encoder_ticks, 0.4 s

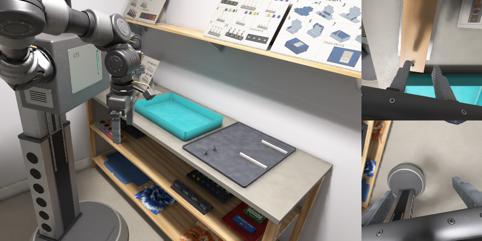R joints 135 37 -120 128 -68 26 169, 422 -260 348, 0 0 -100, 13 -99 0, 110. L joints 73 130 -100 108 -64 3 24, 39 688 151, 0 1 -100, 70 72 1, 40. Torso joints 792. Base. Camera 737 -886 733, -20 87 -44, 96 26 9
3583,2473,678,3504,1276,2349,3970,110,2875,3524,905,3282,1321,2078,2323,40,792,0,0,2048

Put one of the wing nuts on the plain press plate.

3581,2473,678,3504,1277,2347,3970,110,2884,3390,975,3428,1256,2015,2524,40,793,0,0,2048
